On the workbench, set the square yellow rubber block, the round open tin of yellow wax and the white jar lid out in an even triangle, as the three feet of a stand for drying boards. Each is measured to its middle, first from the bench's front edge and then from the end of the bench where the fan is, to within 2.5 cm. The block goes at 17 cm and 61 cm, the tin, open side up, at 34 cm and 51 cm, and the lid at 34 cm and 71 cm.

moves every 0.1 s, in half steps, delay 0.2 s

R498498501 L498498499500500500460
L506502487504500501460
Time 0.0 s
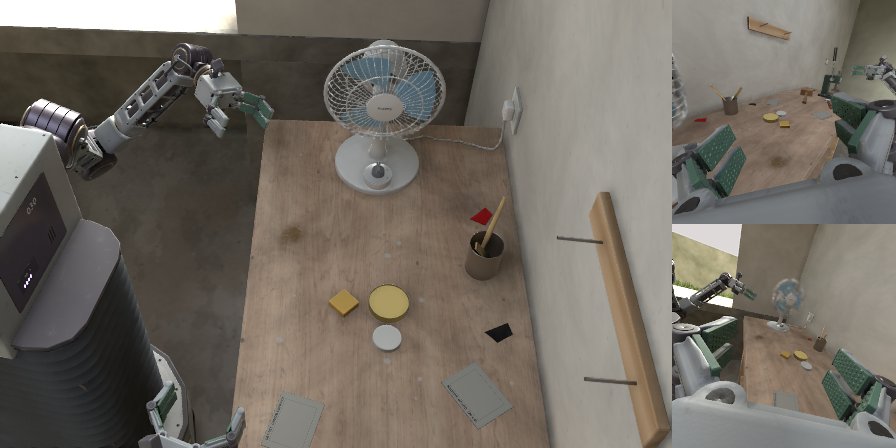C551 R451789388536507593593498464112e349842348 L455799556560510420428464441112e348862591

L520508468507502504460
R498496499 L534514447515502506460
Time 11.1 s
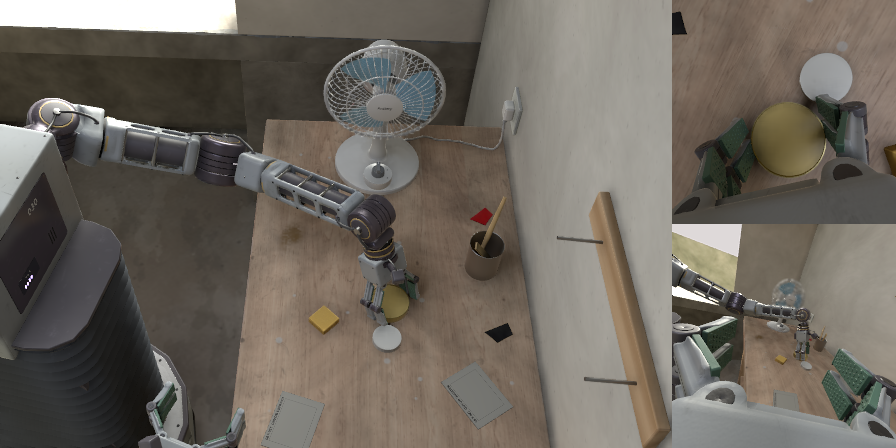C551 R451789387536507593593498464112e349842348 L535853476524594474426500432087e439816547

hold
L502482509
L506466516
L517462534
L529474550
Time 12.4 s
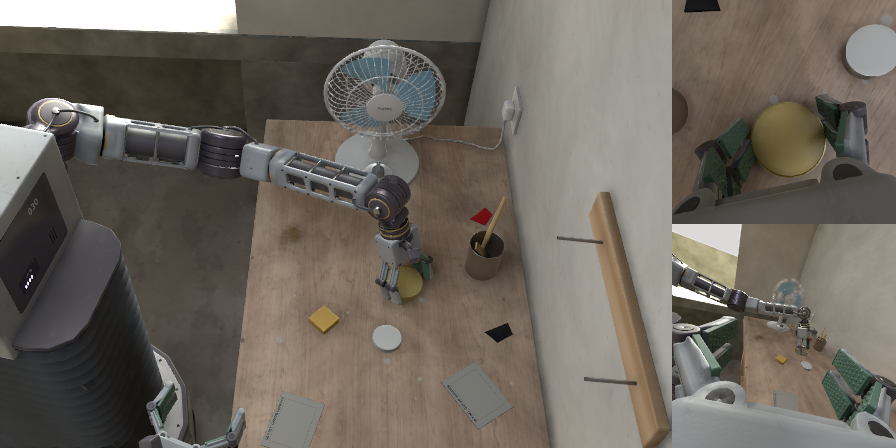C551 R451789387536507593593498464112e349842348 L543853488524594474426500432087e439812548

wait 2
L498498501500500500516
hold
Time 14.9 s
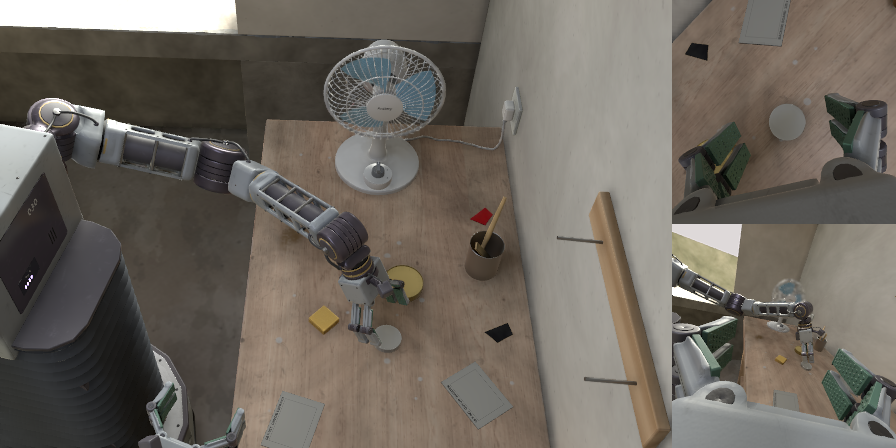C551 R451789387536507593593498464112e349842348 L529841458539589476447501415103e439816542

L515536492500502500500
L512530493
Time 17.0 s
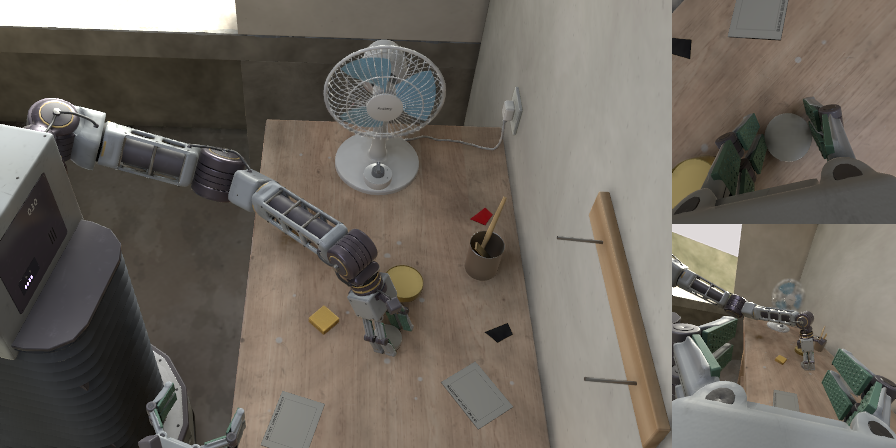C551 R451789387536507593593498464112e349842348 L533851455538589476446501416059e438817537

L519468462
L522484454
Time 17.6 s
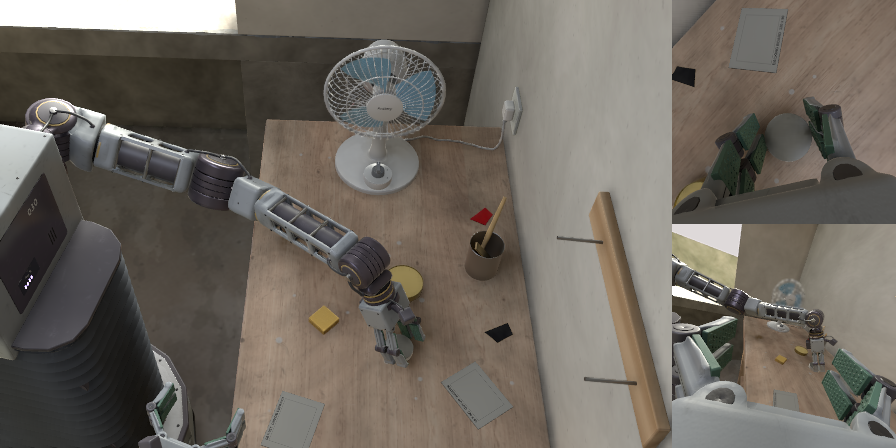C551 R451789387536507593593498464112e349842348 L540846443538590476446500416059e438805517

L502520492
L498514501
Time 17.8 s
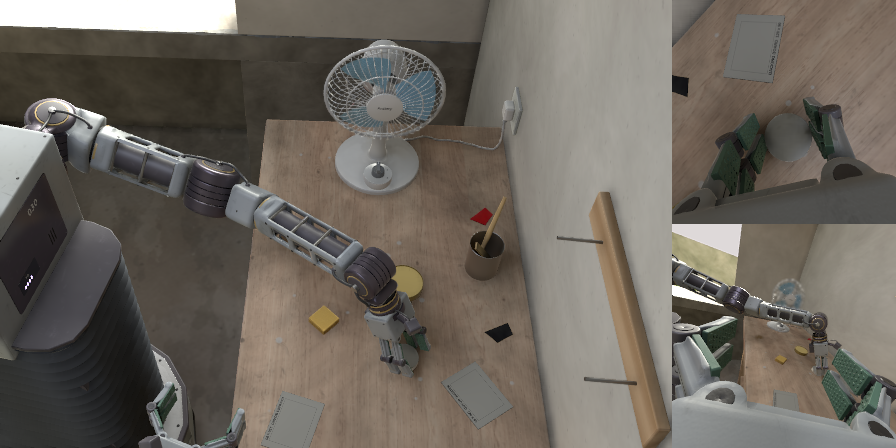C551 R451789387536507593593498464112e349842348 L541849440538590476446501416059e437803512

L496506505
hold
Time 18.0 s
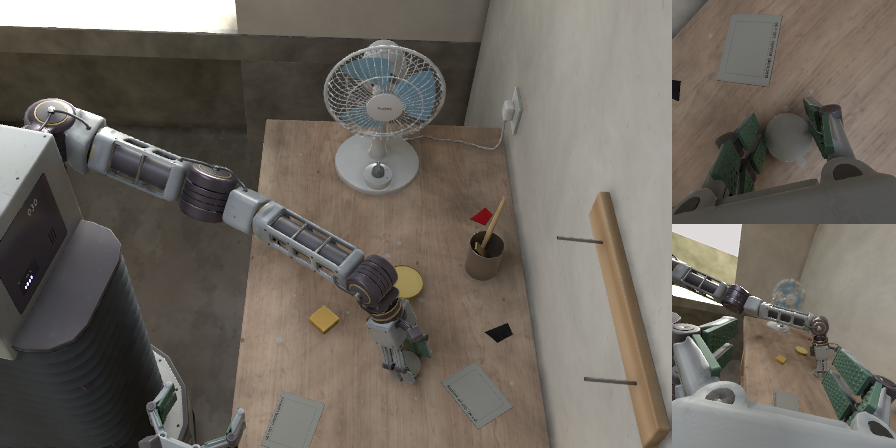C551 R451789387536507593593498464112e349842348 L542851439538589476446501416059e436803511

hold
hold
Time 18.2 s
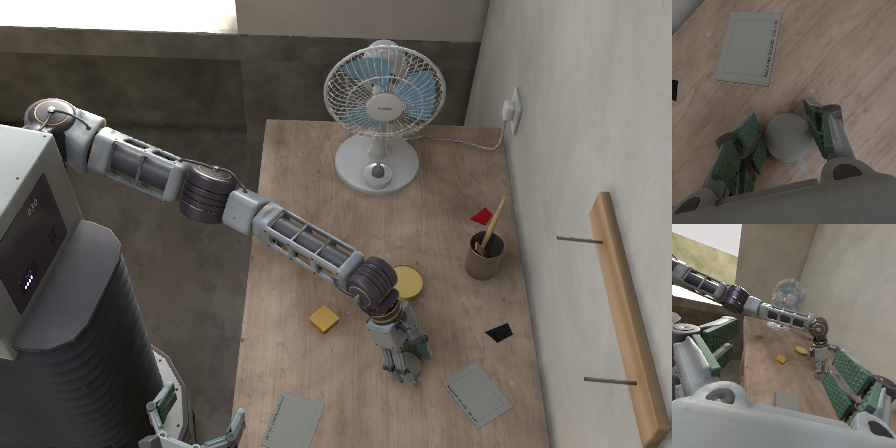C551 R451788387536507593593498464112e349842348 L542851439538589476446501416060e436803510

hold
L494500505500500500540
L494500505500500500540
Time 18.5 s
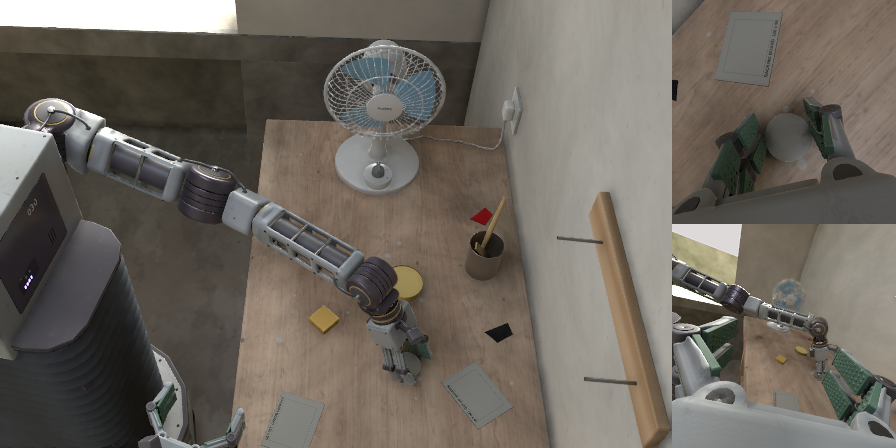C551 R451789387536507593593498464112e349842348 L542851439538589476446501416059e436803510

L495498503498500499540
L495494503498500499540
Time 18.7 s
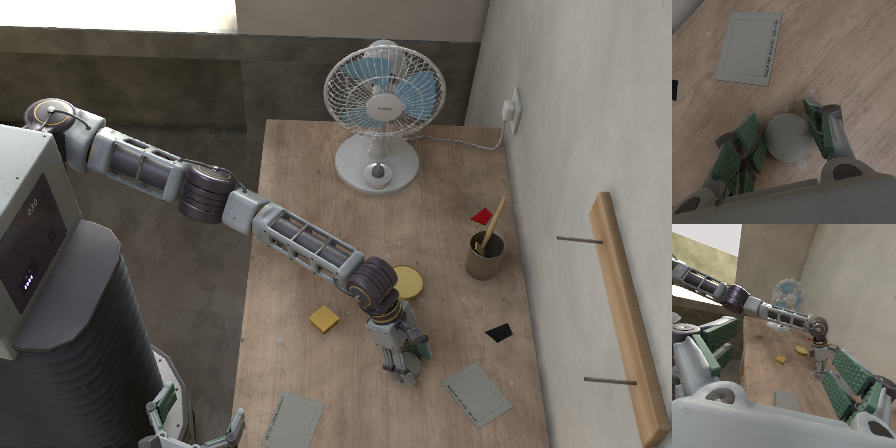C551 R451789387536507593593498464112e349842348 L542852439538589476446501416065e436803510

hold
hold
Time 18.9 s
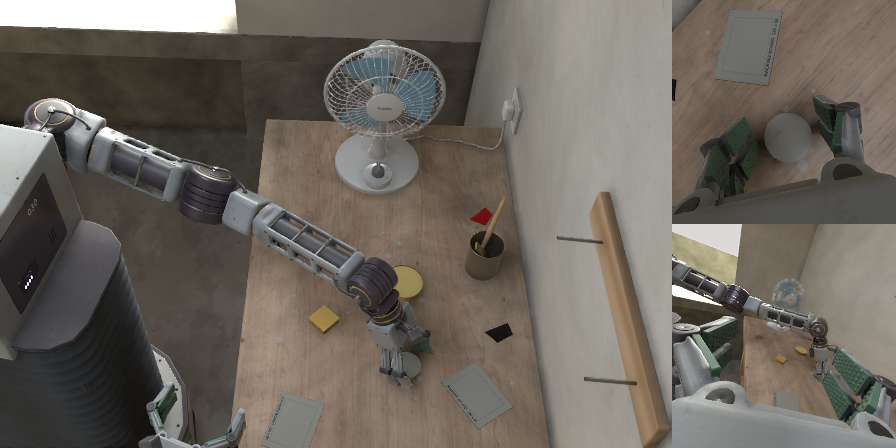C551 R451789387536507593593498464112e349842348 L542852439538589476446500416100e436803511

L493490504
L488472507
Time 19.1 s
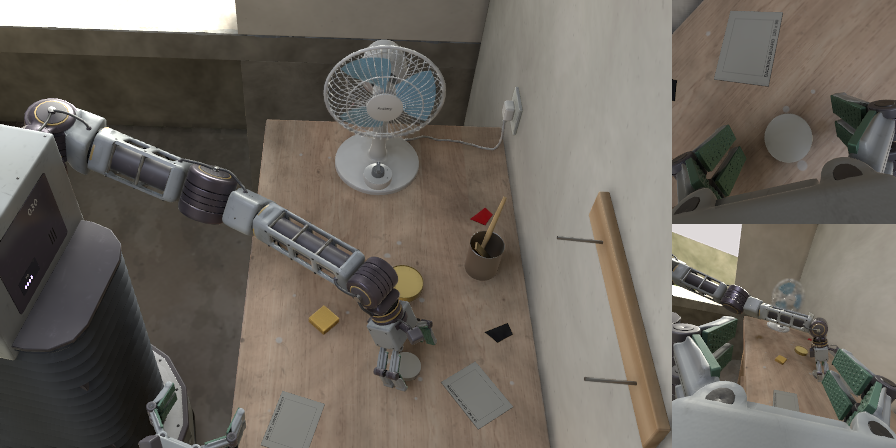C551 R451789387536507593593498464112e349842348 L542852439538589476446500416112e436803511

L485450510
L482432513
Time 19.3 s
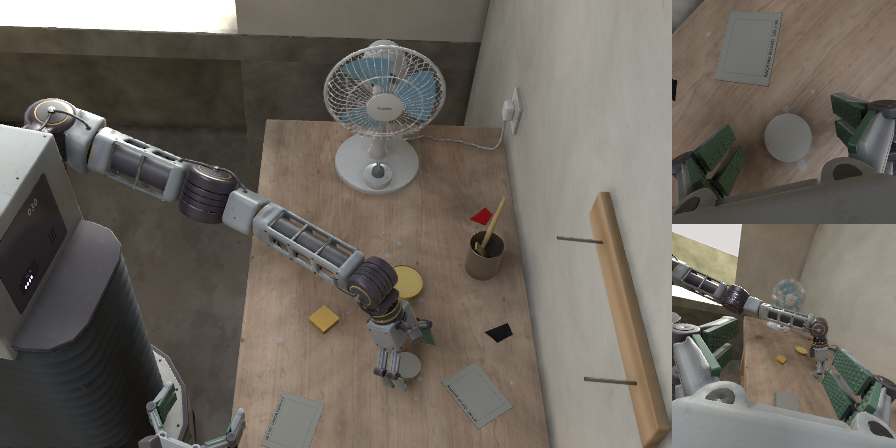C551 R451789387536507593593498464112e349842348 L542850439538589476446500416112e437803512

L479420515500500500500
L477420516e506486514
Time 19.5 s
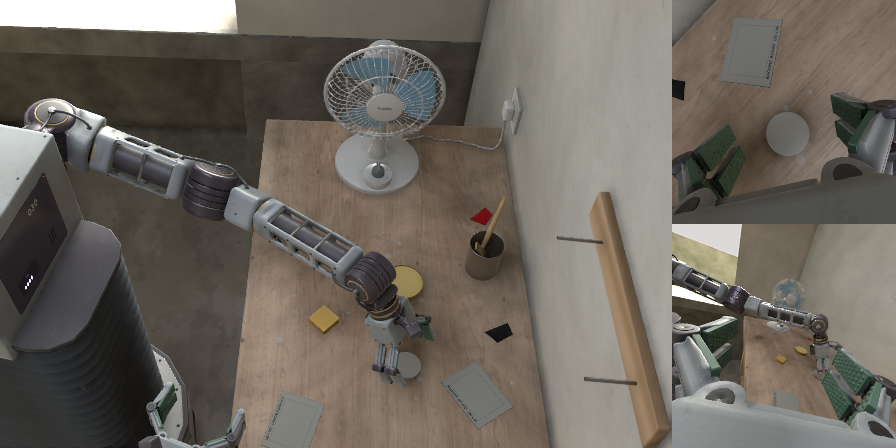C551 R451789387536507593593498464112e349842348 L541845440538589476446500416112e438803516

L479426515
L482442512
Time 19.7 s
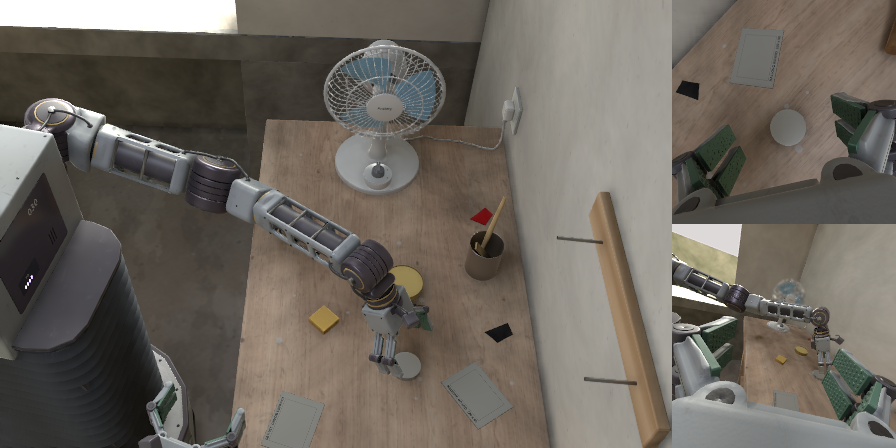C551 R451789387536507593593498464112e349842348 L538836441539589476446501416112e439802520

L487456509
L490472505
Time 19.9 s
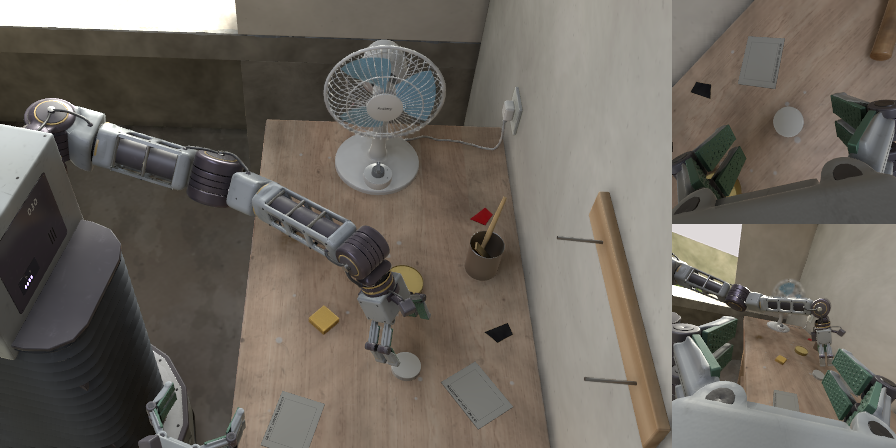C551 R451789387536507593593498464112e349842348 L536827443539589476446501416112e440801521

L492482506
L494488505
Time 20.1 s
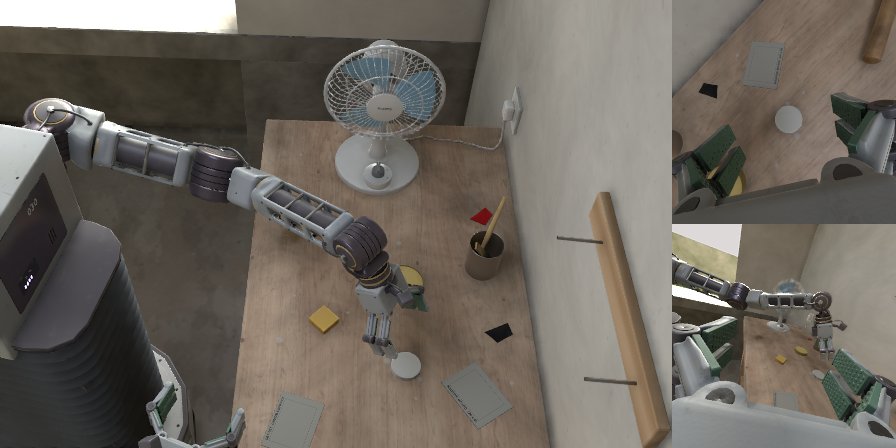C551 R451789387536507593593498464112e349842348 L535825443539589476446501416112e440800522

hold
hold
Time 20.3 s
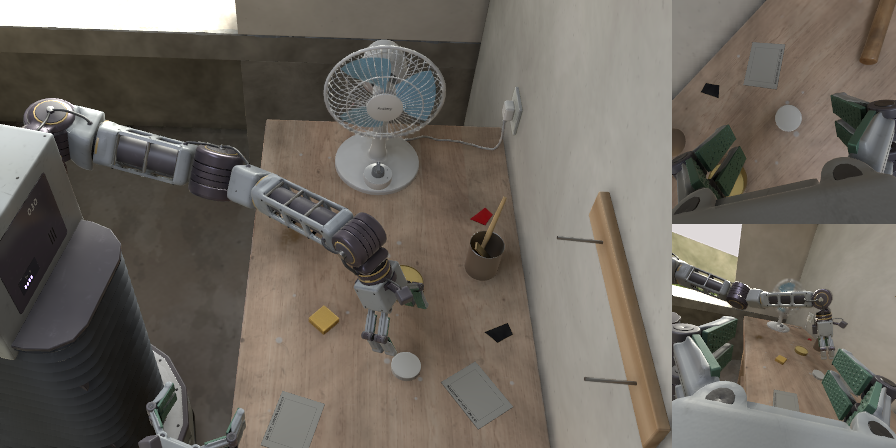C551 R451789387536507593593498464112e349842348 L535824443538589476446500416112e440800522

hold
hold
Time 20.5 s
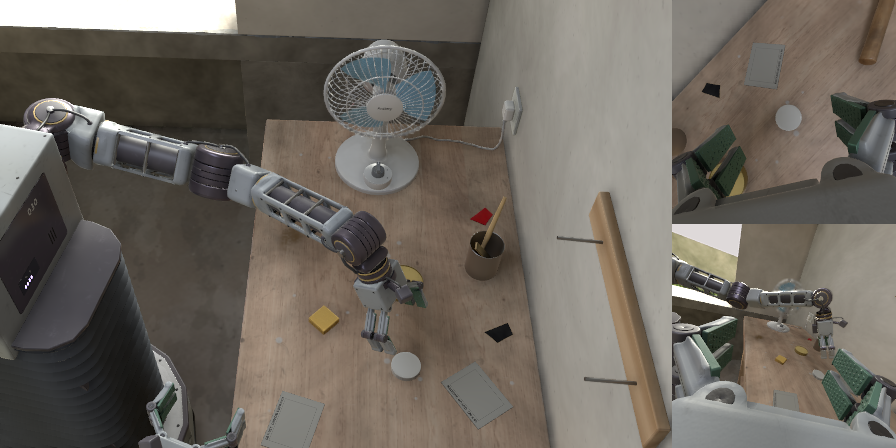C551 R451789387536507593593498464112e349842348 L535823443538589476446500416112e440799522

hold
hold
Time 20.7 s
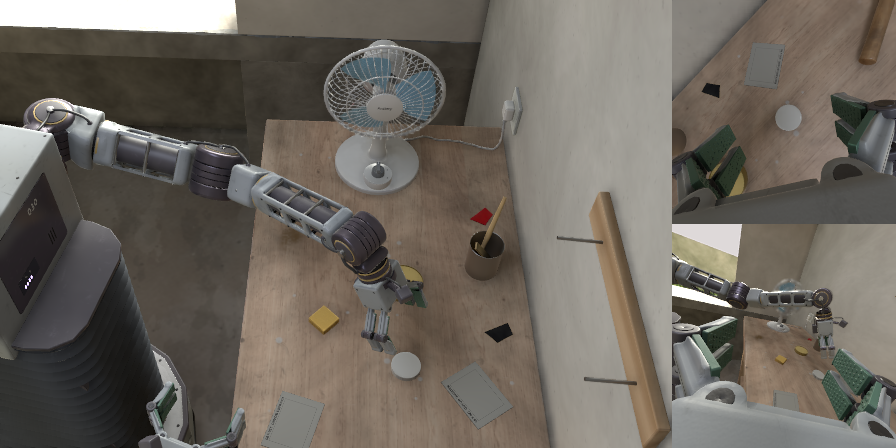C551 R451789387536507593593498464112e349842348 L535824443538589476446500416112e440799522

hold
hold
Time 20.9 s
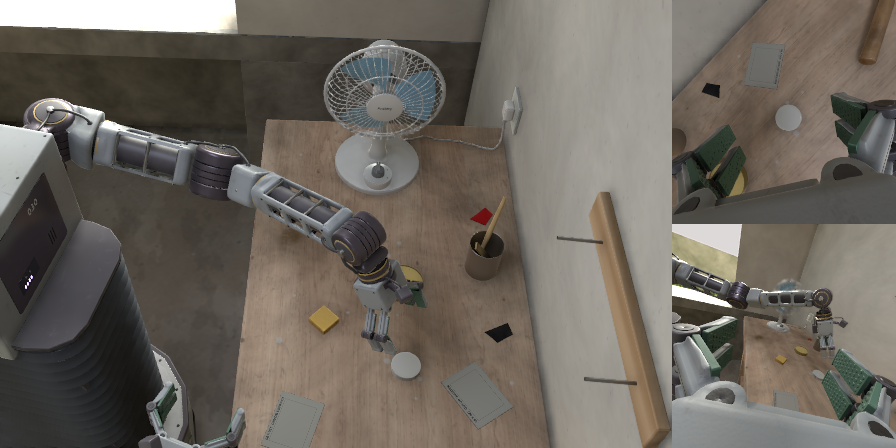C551 R451789387536507593593498464112e349842348 L535823443538589476446500416112e440799522

hold
hold
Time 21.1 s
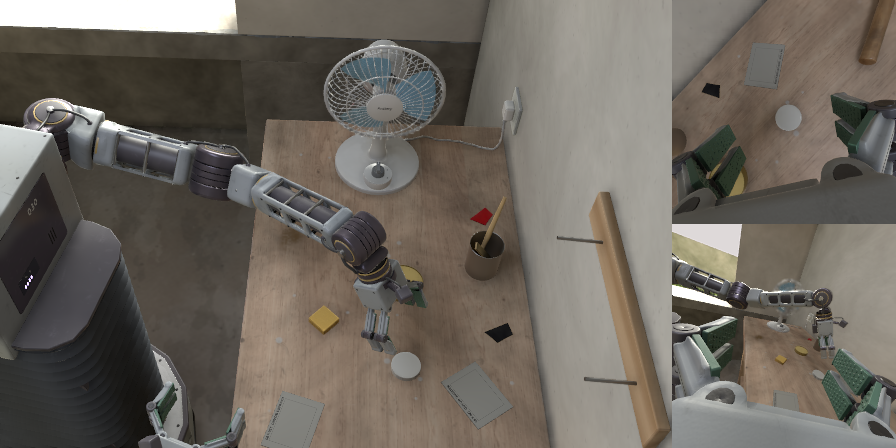C551 R451789387536507593593498464112e349842348 L535823443538589476446500416112e440799522

done
